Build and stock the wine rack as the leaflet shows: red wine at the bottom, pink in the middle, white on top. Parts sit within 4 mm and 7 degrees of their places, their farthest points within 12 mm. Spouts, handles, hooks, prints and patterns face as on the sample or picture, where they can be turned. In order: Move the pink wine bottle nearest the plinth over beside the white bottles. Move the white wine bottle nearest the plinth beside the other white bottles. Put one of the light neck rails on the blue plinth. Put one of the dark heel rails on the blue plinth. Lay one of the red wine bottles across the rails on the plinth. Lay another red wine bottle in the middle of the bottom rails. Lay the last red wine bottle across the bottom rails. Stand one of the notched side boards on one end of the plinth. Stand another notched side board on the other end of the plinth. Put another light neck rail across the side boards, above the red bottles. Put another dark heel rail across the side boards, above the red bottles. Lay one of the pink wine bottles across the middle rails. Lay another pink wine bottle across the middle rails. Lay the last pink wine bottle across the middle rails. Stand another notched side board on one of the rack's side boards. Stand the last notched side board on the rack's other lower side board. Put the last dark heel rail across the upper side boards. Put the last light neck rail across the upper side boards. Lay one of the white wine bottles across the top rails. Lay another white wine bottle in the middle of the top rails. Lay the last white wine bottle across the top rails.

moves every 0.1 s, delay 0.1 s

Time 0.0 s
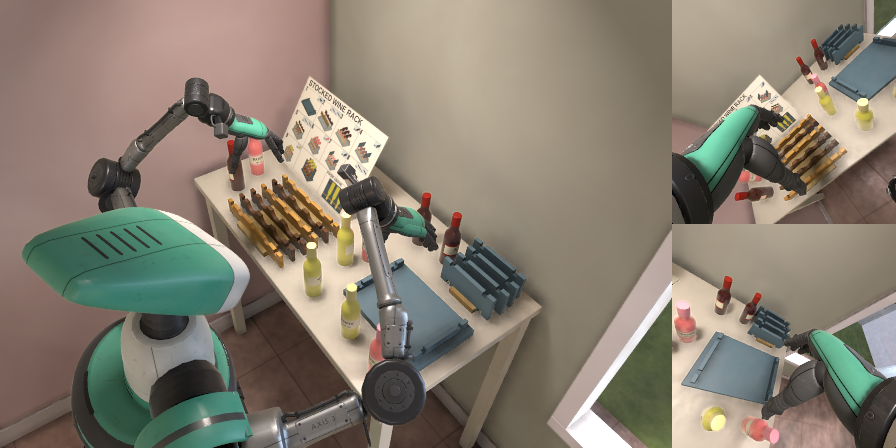C544 R533697441500600500590500543096t515488623i521606624m504606625r487607622l472604602e521683353 L452690501500600499410500457096t515512623i521394624m504394625r487393622l472396602e367698494

hold
L500492500
L500480500
L500472499
L500469499
L500476499
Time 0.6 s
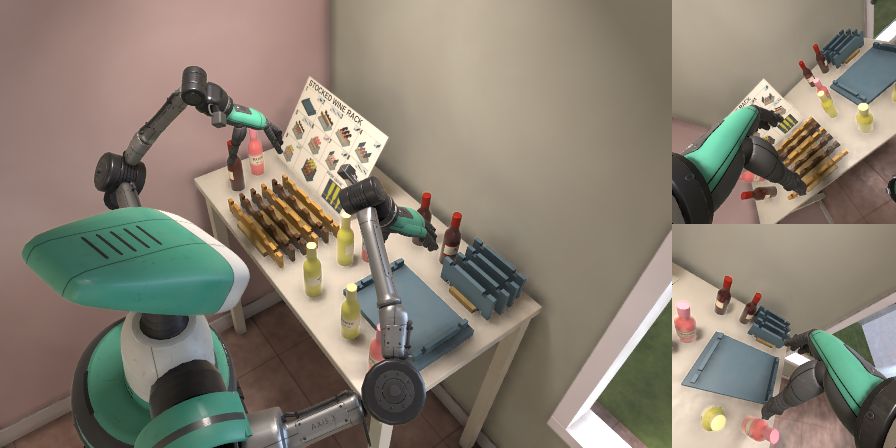C544 R533697442500600500590500543096t515488623i521606624m504606625r487607622l472604602e521683353 L452680501501600499410500457096t515512623i521394624m504394625r487393622l472396602e373693497

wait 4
L500499500
hold
L500499501500500499500
L499499502
L499499503499500498500
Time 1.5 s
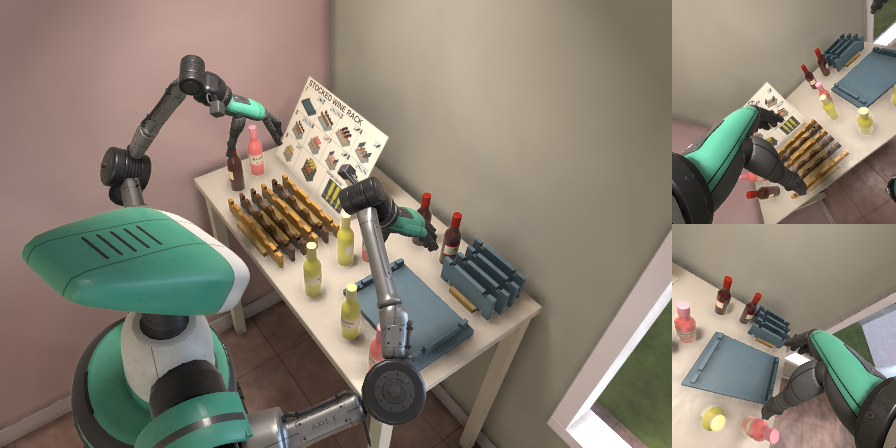C544 R533697442500600500590500543096t515488623i521606624m504606625r487607622l472604602e521683353 L452677502501600499410501457096t515512623i521394624m504394625r487393622l472396602e374692497

L499499503499500498500
L500499503499499497500
L500499503499499497500
Re499500500 L500498504498500497500e501506501
L500498504498500497500e501506501
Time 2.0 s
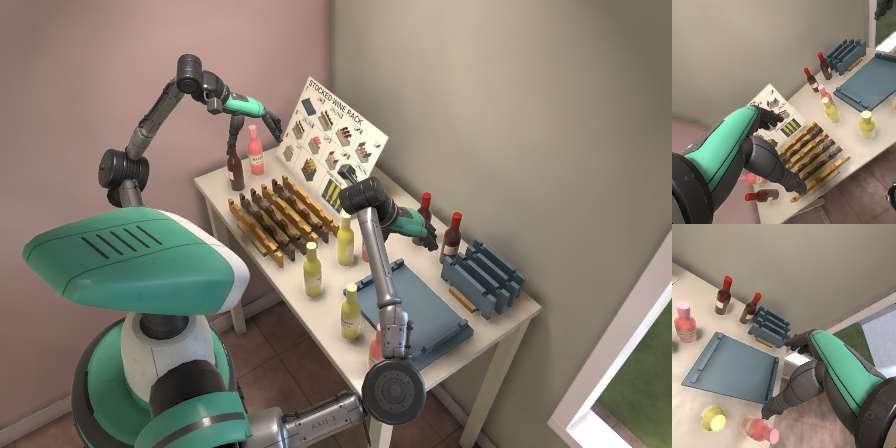C544 R533697442500600500590500543096t515488623i521606624m504606625r487607622l472604602e521683353 L452676503505600497410504456096t515512623i521394624m504394625r487393622l472396602e373694497

Re499500500 L501498504498500496500e501507501
L502499504498500496500e499506500
Re499500500 L502498504498501495500e501508501
L503499505498501495500e501509500
Re500500499 L505497504498501494500e503508501
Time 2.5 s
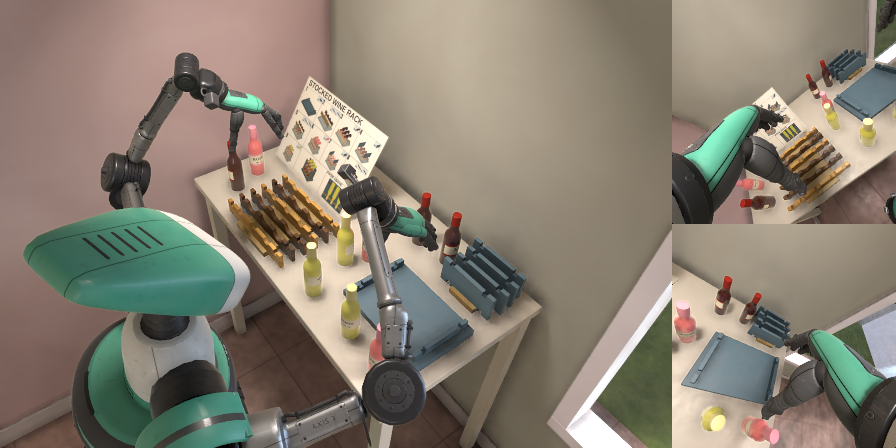C544 R533697441500600500590500543096t515488623i521606624m504606625r487607622l472604602e521683353 L453676505513599493410509457096t515512623i521394624m504394625r487393622l472396602e374697497

Re500500499 L506499504497502495500e505509502
L507497503497502494500e506509502
L508496502498503494500e506508502
L509497500498503494500e509508503
L511496499498504494500e509507503
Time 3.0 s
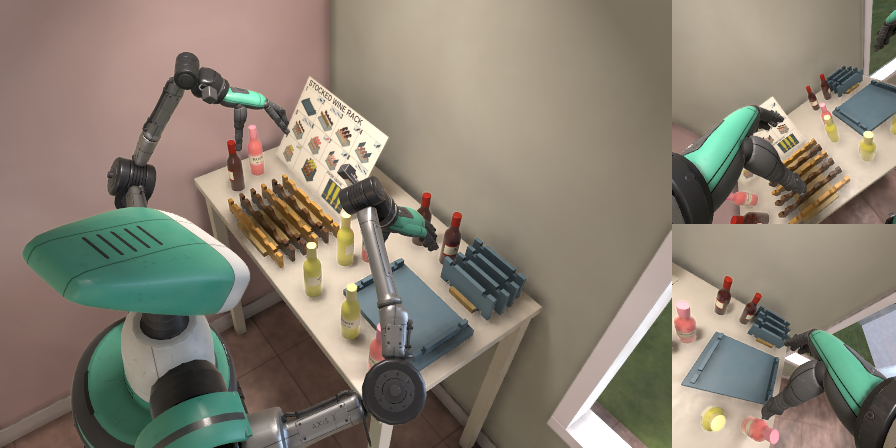C544 R533697442500600500590500543096t515488623i521606624m504606625r487607622l472604602e521682353 L458674507523597488410517460096t515512623i521394624m504394625r487393622l472396602e377701498

L513495498498504494500e512508504
L514494497499504494500e513505504
L515492496499505494500e513504504
L516491494500505494500e513502504
L516490493500505495500e513501504
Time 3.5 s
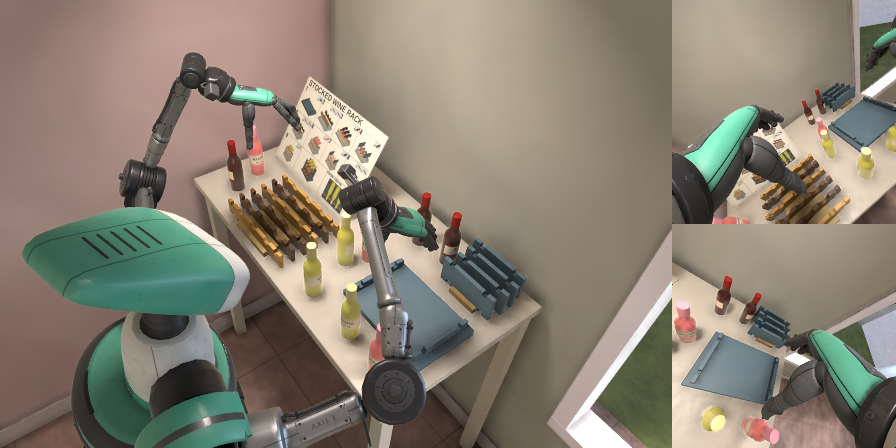C544 R533697442500600500590500543096t515488623i521606624m504606625r487607622l472604602e521682353 L465671506531594484409524466096t515512623i521394624m504394625r487393622l472396602e383703500

L517491492501506495500e514500504
L518491491501507496500e515499504
L519493491502507497500e518499504
L520497491503509499500e520499504
L523505491504512501500e523500504
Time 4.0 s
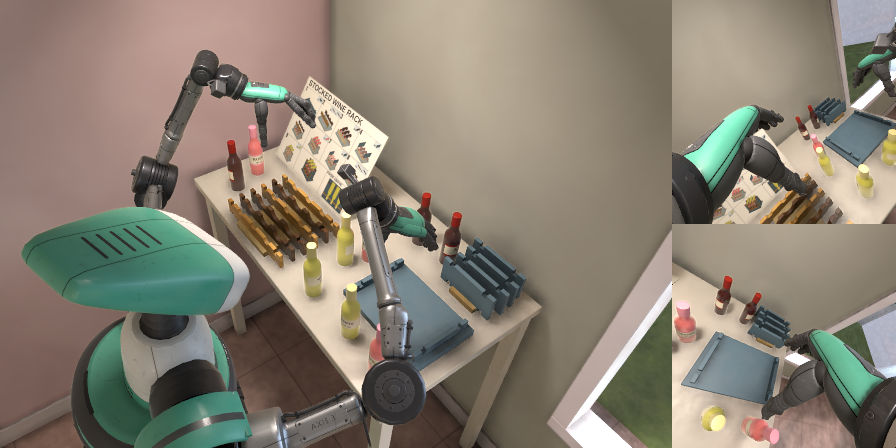C544 R533697442500600500590500543096t515488623i521606624m504606625r487607622l472604602e521682353 L474667501535592483408531477096t515512623i521394624m504394625r487393622l472396602e391702503

L526512491505514504500e525500504
L527518491506516506500e526499503
L527522490507518507500e526499502
L526523489507519508500e525497501
L524524489508519508500e524497500
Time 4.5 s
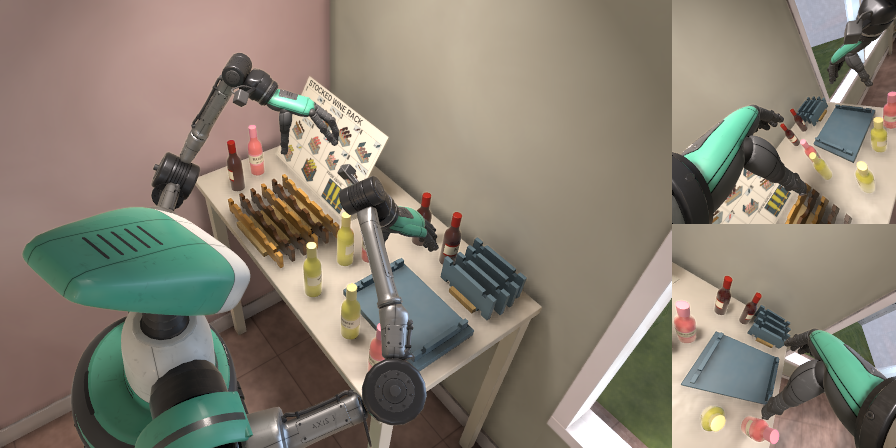C544 R533697442500600500590500543096t515488623i521606624m504606625r487607622l472604602e522683353 L488677496519597485403521510096t515512623i521394624m504394625r487393622l472396602e405701504

L522522489508518507500e523497499
L519521489508516506500e520496499
L516518489507514506500e518495499
L513515490506513505500e517497498
L511511491505512504500e514497498
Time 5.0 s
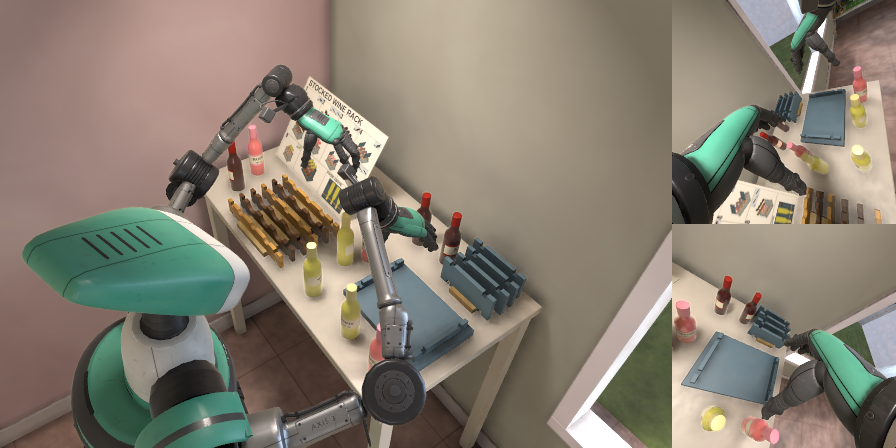C544 R533697442500600500590500543096t515488623i521606624m504606625r487607622l472604602e521683353 L497687491504600494408506539096t515512623i521394624m504394625r487393622l472396602e415700503

L509509493504509503500e511497498
L506507495503506503500e508497499
L504504497502504502500
hold
L500500499501501500500
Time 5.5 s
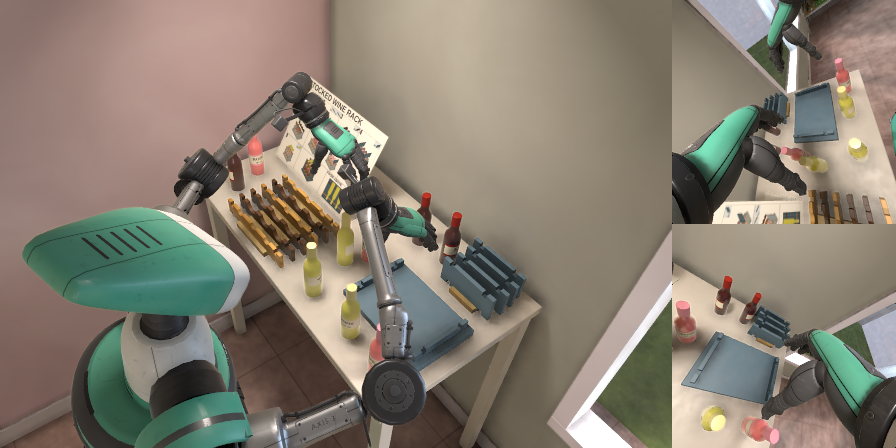C544 R533697442500600500590500543096t515488623i521606624m504606625r487607622l472604602e521683353 L500691489500600499413500549096t515512623i521394624m504394625r487393622l472396602e419698503

hold
hold
L500500500
hold
Li501500500r500505501
Lm501500500r500528499l501515506
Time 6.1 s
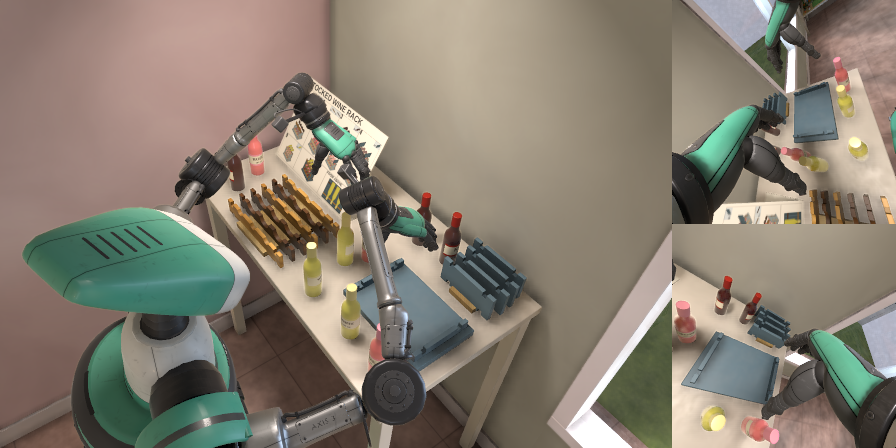C544 R533697442500600500590500543096t515488623i521606624m504606625r487607622l472604602e521683353 L500691489500600500413500549096t515512623i521394624m504394625r487394622l472396602e419698503

Li502500500m502500500r501560478l505546502
Lr502560452l507564478
Lr503536447l506549454
Lr502509465l503521458
Ll500500478
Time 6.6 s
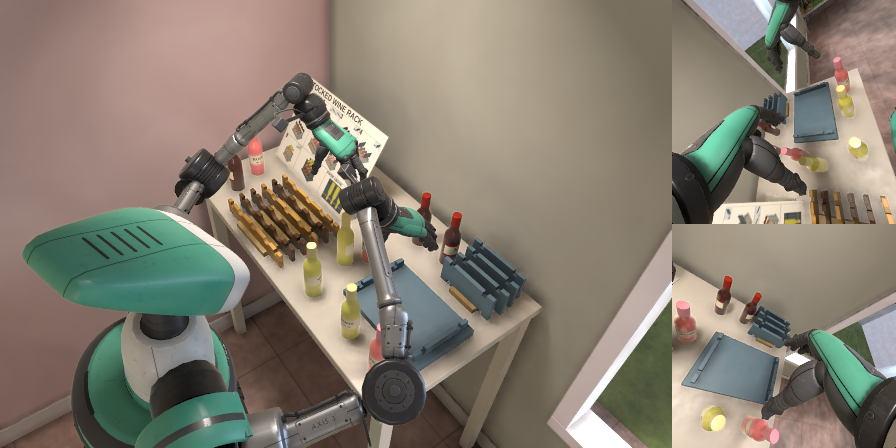C544 R533697442500600500590500543096t515488623i521606624m504606625r487607622l472604602e521683353 L500691489500600500413500549096t515512623i523394624m506394625r490460570l478463568e419698503

Ll500499493
R499497497 L500501498t500496501i501507501m500504500r500500499l501499496
R498493490e501491490 L502504492500499500500t500490501i501513501m500510500r500500499l501500497
R497488478e503485475 L505510484500497500500t500489501i500514501m500512500
R495484462e503475460 L508517473500495500500t500488500i500512500m500512500
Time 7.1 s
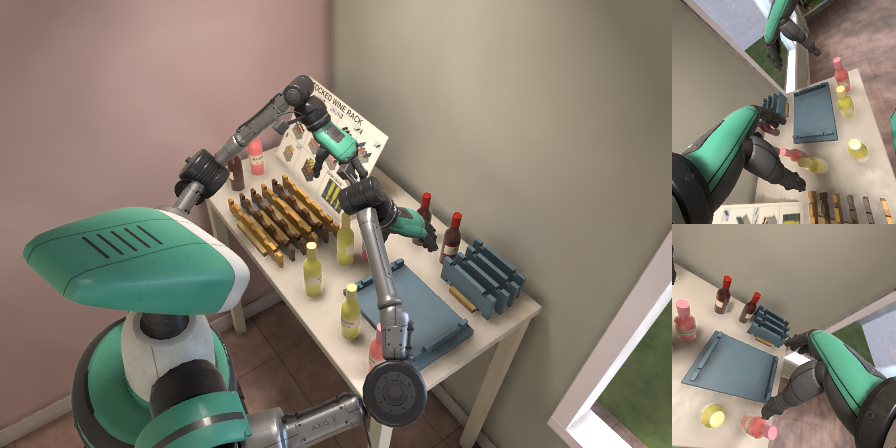C544 R532694436500600500590500543096t515488623i521606624m504606625r487607622l472604602e522679349 L501694485500600499412500547081t515502624i524408626m506404625r490460566l479461560e419699503

R492483448e502478447 L511524464500493500500t500488500i500512500m500512500
R491483439e500484441 L512526459500492499500t500487500i500511500m500512500
R490489436e496490439 L513529457500492499500t500486500i500511500m500512500
R490491435e492494439 L513528458500492500500t500489500i500505500m500511500
R490495436 L513529459500493500500t500497500i500505500m500505500
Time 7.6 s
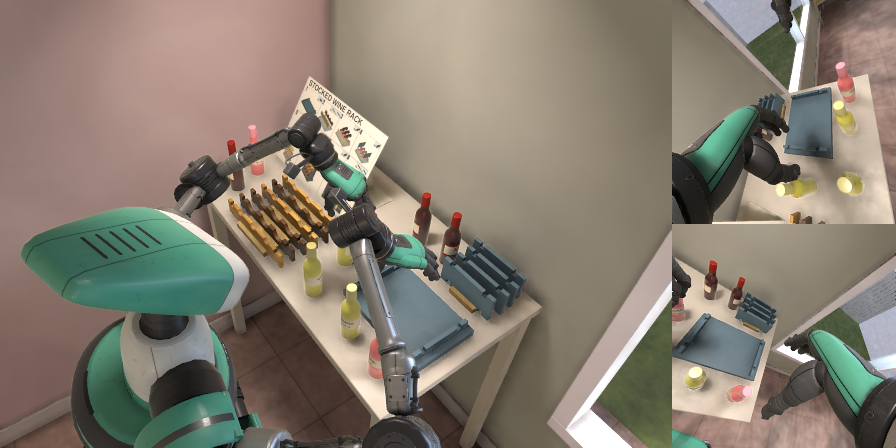C544 R527688405500600501590500543096t515488623i521606624m504606625r487607622l472604602e521672320 L507708464499600500406500534047t515484624i524423626m506422625r490460566l479461560e420704502

R491495439 L513525460500493499500t500498500i500502500m501504500
R492498446499500500500 L511524464500494500500t500499500i500502500
R494498460 L508517474500495500500t501488499i499506499m500506499r500500498l500500498
R496499475 L504511485500497500500t500498500i500501500m500501500r500501500l501500500
L502505494i500499500r500500501
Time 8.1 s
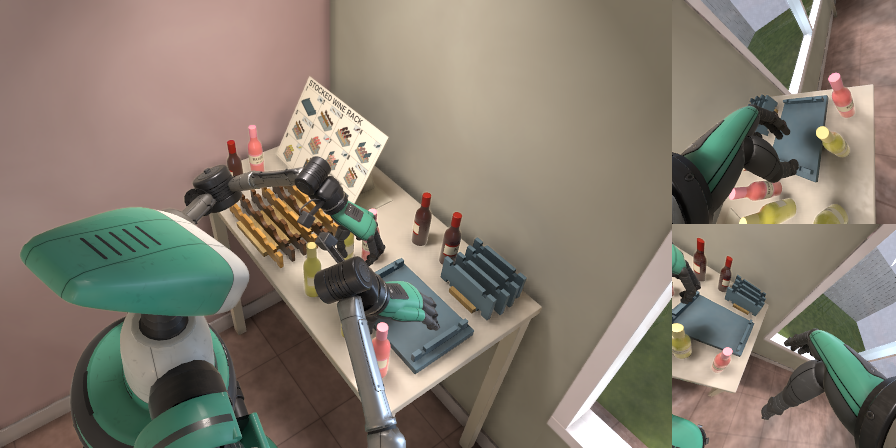C544 R524687385500600501590499543096t515488623i521606624m504606625r487607622l472604602e516676298 L511717451500600500404500527036t516478624i523428625m506427625r490460565l479461559e427708500

R499499498 Lr500500501l500500501
hold
hold
L499499500
hold
R499496500 L499496500
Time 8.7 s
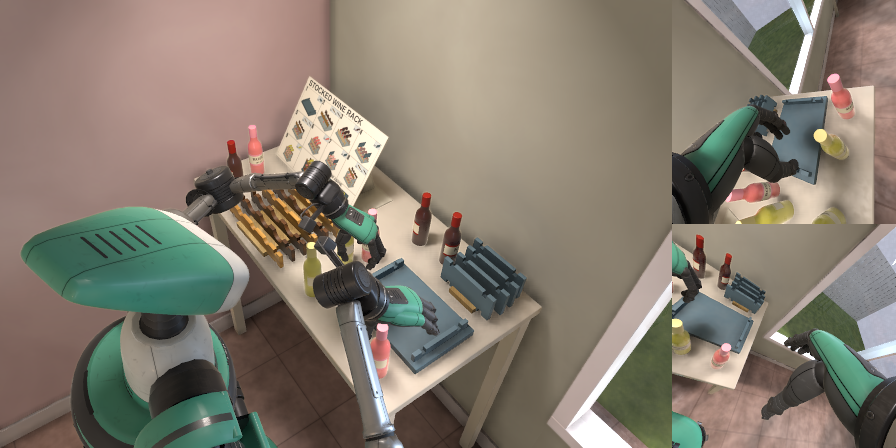C544 R524687384500600500590500543096t515488623i521606624m504606625r487607622l472604602e515677298 L512717450500600500404500527042t515482624i524425625m506425625r490460566l478461560e427708500

R499489500e502497503 L499488500500500499500e501496497
R499480499e502492505 L499479500e501490494
R498473499501500499500e500485505 L499473499e501484492
R498470499e499481505 L499471499e503481492
R499474500e498481504 L499474499e501481494
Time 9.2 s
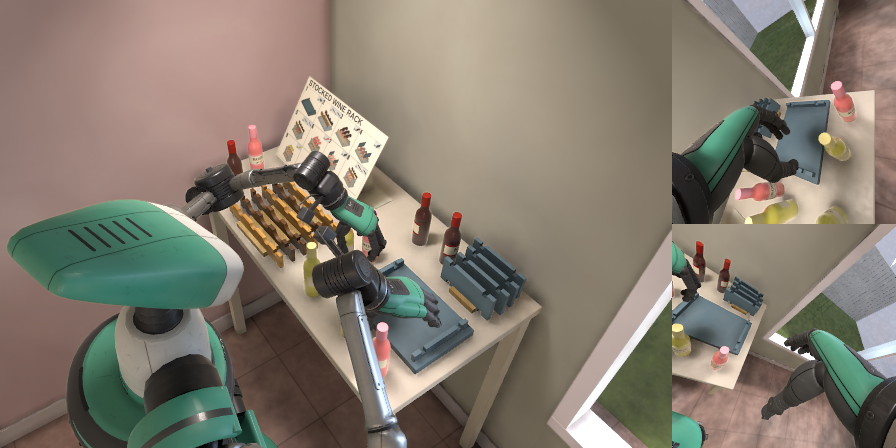C544 R524678384501600501590499543096t515488623i521606624m504606625r487607622l472604602e516671300 L511708450501600500404501526042t515482624i524425625m506425625r490460566l478461560e428703497

R501479500e498482503 L500478500e500482495
R501482501e498483501 L501482501e499483495
R501480501e498482502 L501481501e499482495
R500479500500500500500e498481501 L500480500e499482495
R500480500e498482501 L500480500e500483495
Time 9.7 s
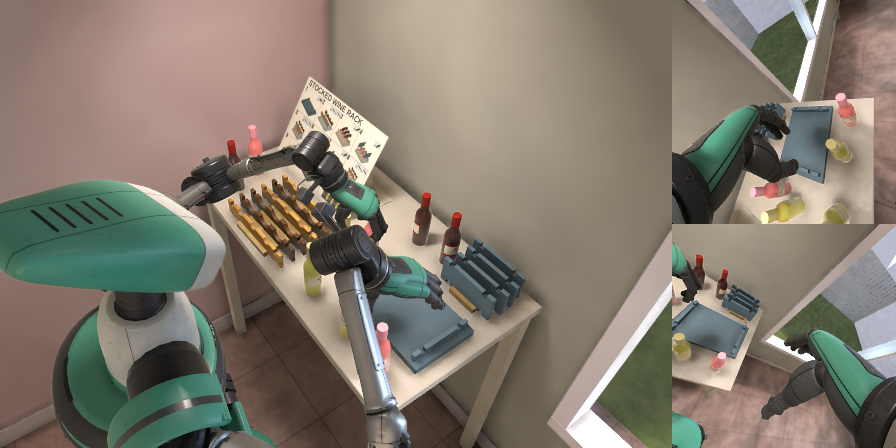C544 R524666384501600501590499543096t515488623i521606624m504606625r487607622l472604602e515662302 L511697450501600500404501527042t515482624i524425625m506425625r490460566l478461560e428693494

R501482500e498484501 L500482500e500485495
R501488501e499487500 L501488500499500501500e499488495
R501495501 Le498494496
hold
R501501499500500501500
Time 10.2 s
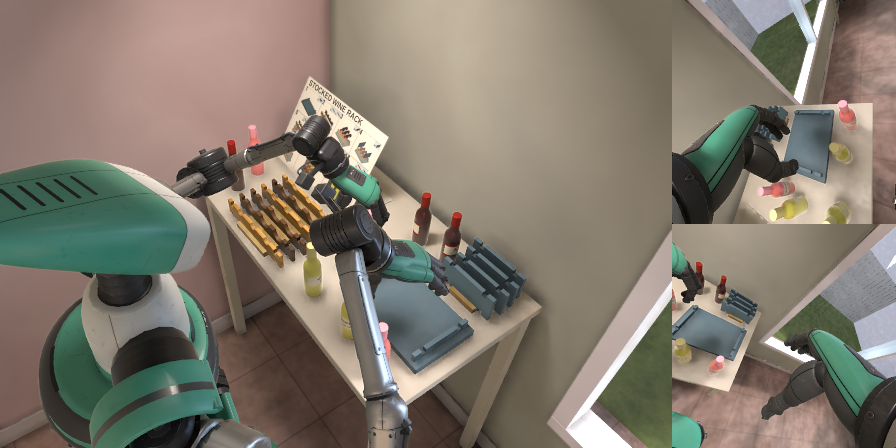C544 R524660384500600501590499543096t515488623i521606624m504606625r487607622l472604602e514656301 L512691450500600499404500527042t515482624i524425625m506425625r490460566l478461560e427688492

hold
hold
L502504491501498500500
L505511481501495500500
L510521466501493500500
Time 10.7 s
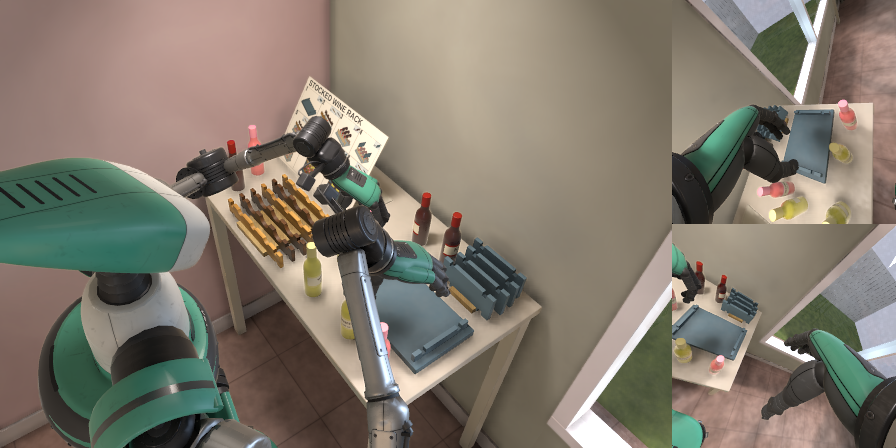C544 R524660384500600501590500543096t515488623i521606624m504606625r487607622l472604602e514656301 L513693447500600500403500524042t515482624i524425625m506425625r490460566l478461560e429689491

L514528456500492500500
L516533450500491499500
L516533449500491499500
L515532450500491499500
L514531454500491500500
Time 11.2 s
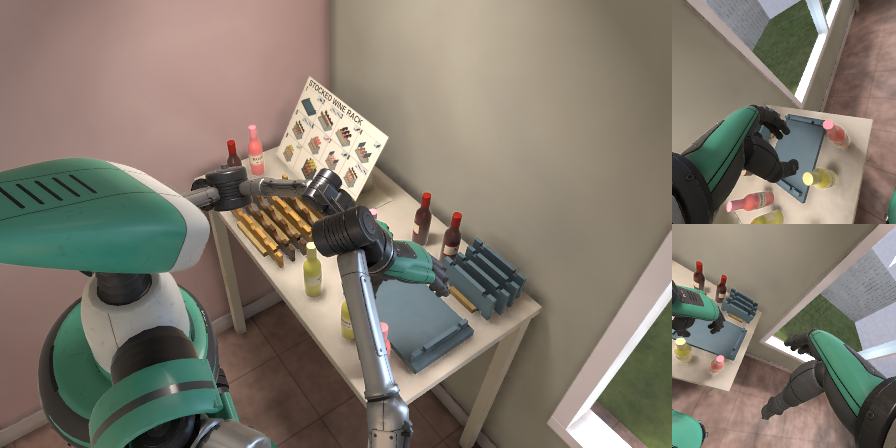C544 R524660384500600501590500543096t515488623i521606624m504606625r487607622l472604602e514656301 L520709423500600500400500509042t515482624i524425625m506425625r490460566l478461560e442696480

L511525463500493500500
L507516475500495499500
L503507488
hold
hold
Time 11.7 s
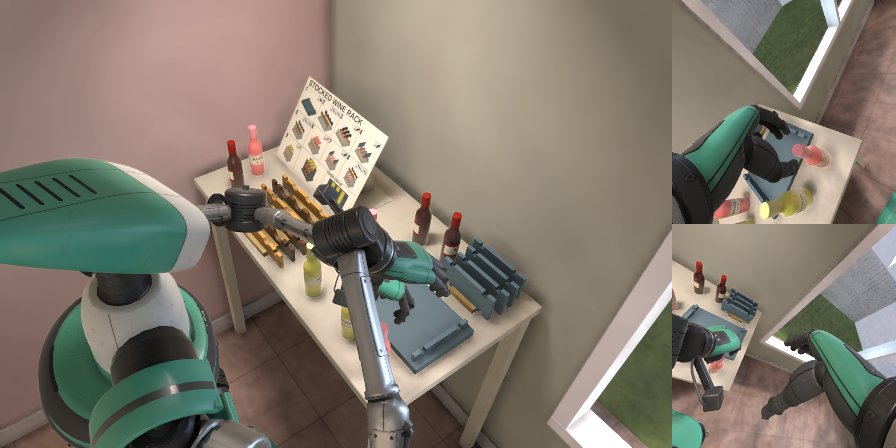C544 R524660384500600501590500543096t515488623i521606624m504606625r487607622l472604602e514656301 L524717411500600500400500501042t515482624i524425625m506425625r490460566l478461560e447700473

hold
L500500500
hold
L500503500500499501500t500498500i500501500
L498508499499497501500t500489499i500505500m500505499r500500499l501500499
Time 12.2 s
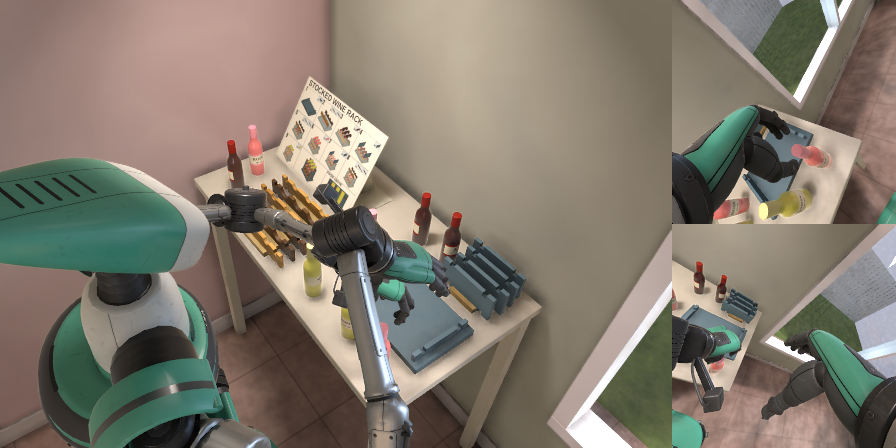C544 R524660384500600501590500543096t515488623i521606624m504606625r487607622l472604602e514656301 L524717411500600500400500501042t515482624i524425625m506425625r490460566l478461560e447700473

L497515499499496501500t500497500i500502500m500502500r500499500l501500500
L497522499500496500500t500492499i500504499m500504499r500500499
L498522499500497500500t500502500i500501500m500501500r500500501
L499516499
L500509500m500500501
